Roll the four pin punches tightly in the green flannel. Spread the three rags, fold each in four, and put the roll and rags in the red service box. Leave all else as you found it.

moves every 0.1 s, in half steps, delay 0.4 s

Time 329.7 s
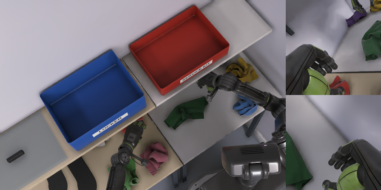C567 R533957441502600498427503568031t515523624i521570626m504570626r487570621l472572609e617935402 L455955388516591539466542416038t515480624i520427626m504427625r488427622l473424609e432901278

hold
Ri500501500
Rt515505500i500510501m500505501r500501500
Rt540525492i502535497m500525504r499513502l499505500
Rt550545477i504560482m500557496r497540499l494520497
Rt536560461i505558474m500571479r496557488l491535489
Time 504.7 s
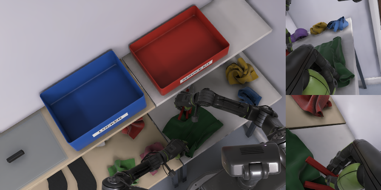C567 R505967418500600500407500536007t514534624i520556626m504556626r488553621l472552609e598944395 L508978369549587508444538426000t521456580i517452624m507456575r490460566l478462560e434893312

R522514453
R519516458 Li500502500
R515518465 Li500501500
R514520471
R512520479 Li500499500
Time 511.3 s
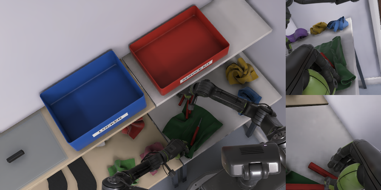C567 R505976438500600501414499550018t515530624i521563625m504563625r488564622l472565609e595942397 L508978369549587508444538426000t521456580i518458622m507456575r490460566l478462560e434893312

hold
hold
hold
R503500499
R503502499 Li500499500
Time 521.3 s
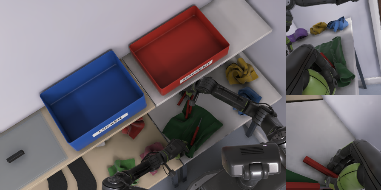C567 R507979442497600496416500554011t515533625i521559626m504559625r488560622l473560610e596942397 L508978369549587508444538426000t521456580i517451625m507456575r490460566l478462560e434893312

Rt501517495i499492497m501500499 Li500503499
R503504499m501498499r500498499 Li500503499
Rr500497499 Li500499500
Ri500492497
hold
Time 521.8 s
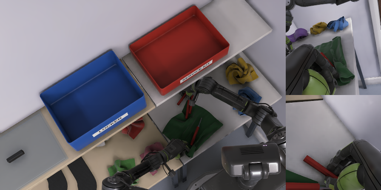C567 R507979442497600496416499554010t515532624i521557625m504557625r487554622l472554610e596942397 L508979369549587508444538426000t521456580i517448626m507456575r490460566l478462560e434894312

Rt500514496r501497499
Li499497501
hold
Li499496501
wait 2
R504502497 Li499496501
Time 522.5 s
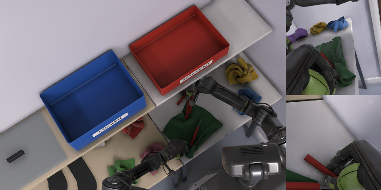C567 R507979442497600496416500554008t516533624i521557625m505556624r487553622l472554610e596942397 L508978369549587508444538426000t521456580i517453624m507456575r490460566l478462560e434894312

R504498497
R501492498
R501486498
R501482498500500500500 Li499496501
R503482499
R503482499
R503482499 Li499495501
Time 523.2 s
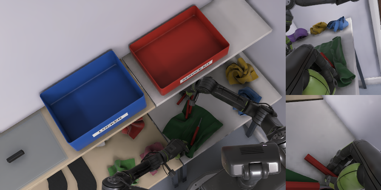C567 R507978442497600496416500554008t516534624i521557625m505556625r488554622l472554610e596942397 L508979369549587508444538426000t521456580i517452624m507456575r490460566l478462560e434894312

R501484498
R501488498
hold
hold
hold
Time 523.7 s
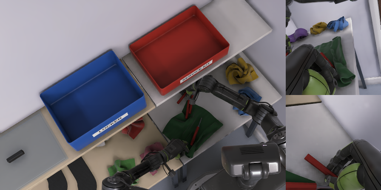C567 R508974442497600496416500554008t516534624i521557625m505556625r488554622l472554610e596941398 L508979369549587508444538426000t521456580i517452625m507456575r490460566l478462560e434894311

R502486488498498499500
R501476473498496499500
R502472455500494500500
R504476440500490500500
R503484433500490500500 Li499495502
R501490429500490500500
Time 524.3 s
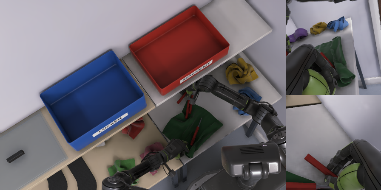C567 R508973441498600495415501553008t516534624i521557625m505556625r488554622l472554610e596941399 L508979369549587508444538426000t521456580i517452625m507456575r490460566l478462560e434894311

R502498428500490500500 Li499497501
R502500428500490500500
R503504426500490500500t499513496r501496498 Li500501500
R504504427499490502500 Li500502499
R505508434500492500500 Li500503499
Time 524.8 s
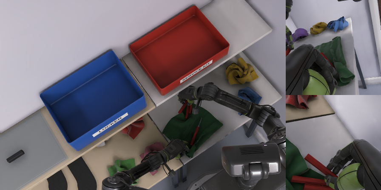C567 R508968425498600495411501547008t516534624i521557625m505556625r488554622l472554610e599943395 L508979369549587508444538426000t521456580i517448626m507456575r490460566l478462560e434894312

R505512441498492499500 Li500503499
R508516449498494499500m500497499r500499500 Li500503499
R510518462500496500500
R511520472500496500500
R512518482 Li500502500
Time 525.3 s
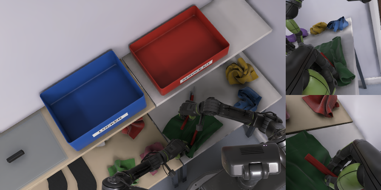C567 R509969406498600495408500539008t515534624i521557625m505557625r488552621l472554610e603948389 L508979369549587508444538426000t521456580i517450625m507456575r490460566l478462560e434894312

R510514490
R507512492
R506510494
Rt502506498i500496499l500499500
R504506497t501500500i500500501m500501500r499500500
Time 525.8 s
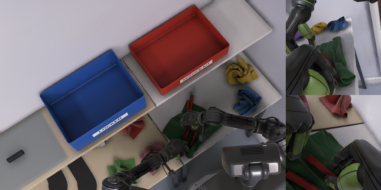C567 R511975396498600495406500535008t515534624i521557625m504557625r488552622l472554610e607950384 L508979369549587508444538426000t521456580i517452624m507456575r490460566l478462560e434894312

Li500499500
Li500498501
Ri500499499m500500501l500499500
Li499498501
R506506497 Li499497501
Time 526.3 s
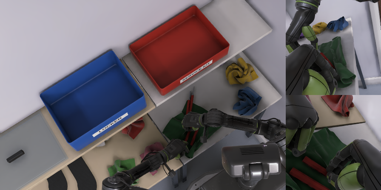C567 R512976395498600495406500535000t515541622i521552624m505555624r488551621l472553610e608951383 L508978369549587508444538426000t521456580i518454624m507456575r490460566l478462560e434893312

R507506495
R508508493
R511508492i500498500
R514510492
R514510492
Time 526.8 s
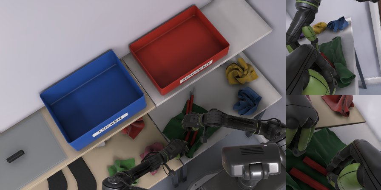C567 R512976395498600495406500535000t515541622i521553624m504555625r487551621l472552610e608951383 L508979369549587508444538426000t521456580i517453624m507456575r490460566l478462560e434893312

R513510493
R513512493499502497500
R514512492 Li500501500
R515514490
R514514492
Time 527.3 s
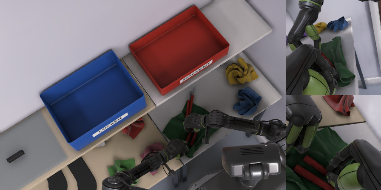C567 R514977394497600495406499535000t515541622i521553625m504555625r487552621l472552610e610951382 L508978369549587508444538426000t521456580i517451625m507456575r490460566l478462560e434893312

R511514492
R510514494
hold
hold
hold
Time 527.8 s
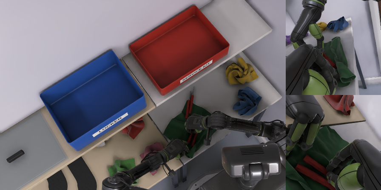C567 R515977392497600495406499535000t515541622i521553625m504555625r487552621l472552610e612951381 L508978369549587508444538426000t521456580i517452625m507456575r490460566l478462560e434894312

Ri500499500
Ri500499500
R506510497t500498500i500502500m500502500r500502500l500502500
R506508497500502496500t500495500i500504500m500505500r500505500l500505500
Ri500505500
R506504497i500503500
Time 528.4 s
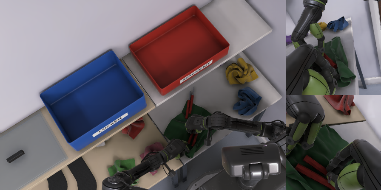C567 R516977392497600495406499535000t515541622i521553625m504556625r487552621l472552610e612951381 L508979369549587508444538426000t521456580i517452625m507456575r490460566l478462560e434893312

R504502497498500499500t500497501
hold
Rt500498501
hold
Rt500498500
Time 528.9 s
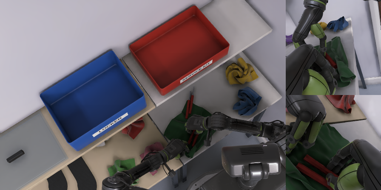C567 R516977392499600495407501536007t515537622i521558625m504560625r487557621l472557610e612951380 L508979369549587508444538426000t521456580i517452625m507456575r490460566l478462560e434893312

hold
hold
hold
R503494499
R503488499t500500501 Li500501499
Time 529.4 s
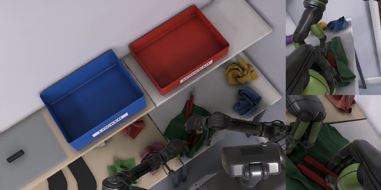C567 R517977392499600495407501536009t515536622i521559625m504560625r487557622l472557610e612951380 L508978369549587508444538426000t521456580i517452625m507456575r490460566l478462560e434893312

R500478500t500501500
R500472500502500501500t500502500i500503500m500502500r500505500l500505500
R502470501t500499501r500506500l500506500 Li500502499
R505468503t500497501i500503500l500507500 Li501504499
R516464509502502501500t500496501 Li501505498
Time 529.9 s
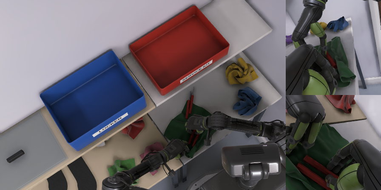C567 R517976392500600495407502536010t514535623i521559625m504560625r487557622l472557610e612951381 L508978369549587508444538426000t521456580i517453624m507456575r490460566l478462560e434894312

R527460517502504501500t501497501i500501500 Li501505498
R540454522503506499500 Li501505498
R551450528504508497500
R558446532504508497500 Li500503499
R559446533503508499500
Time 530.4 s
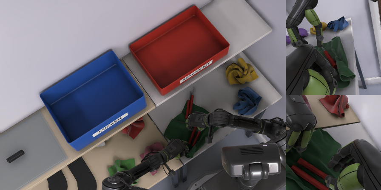C567 R519967394499600496407500537014t515533623i521562625m504562625r487563622l472565610e611950383 L508978369549587508444538426000t521456580i518457623m507456575r490460566l478462560e434894312

R549456527503508499500 Li499500500
R536470518503506499500 Li500499500
R518482508
R506494501501500498500 Li499498501
hold
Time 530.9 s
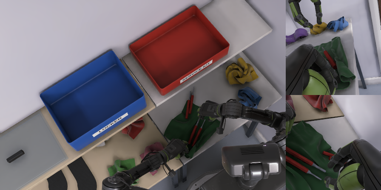C567 R533954402499600499410500544016t515531624i521562625m504562625r487563622l472565610e619945389 L508978369549587508444538426000t521456580i519460622m507456575r490460566l478462560e434894312

hold
hold
Li499498500
R501498503500502500500 L502498497504498500500
R504496509 L499496493510496503500
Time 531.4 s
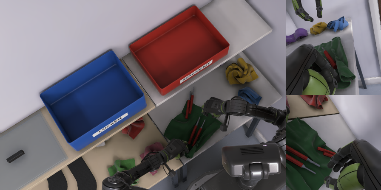C567 R536951404500600500411500545016t515531624i521562625m504562625r487563622l472565610e622942391 L508978369549587508444538426000t521456580i518458622m507456575r490460566l478462560e434893312

R505496516500504500500 L500496488511496504500i499496502
R507496524500508500500 L505496487511496501500
R508496530500510500500 L512496491509498500500
R508494530502508501500 L516498495505498503500
R508494530502508501500 L520498502
R508496530500510500500 L521498507
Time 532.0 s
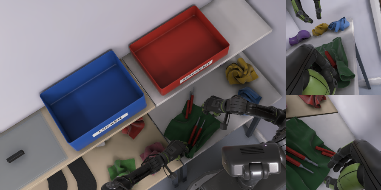C567 R536951406500600500412500547016t515531624i521562625m504562625r487563622l472565610e622942392 L508978368547587514445541427000t521456580i518454623m507456575r490460566l478462560e433897306

R508496530500510500500 L521498512501500498500
R508494530500508500500 L522498514
R507494529500508500500 L522498514
R507494529500508500500 L522498514
R508494530502508501500 L519498515
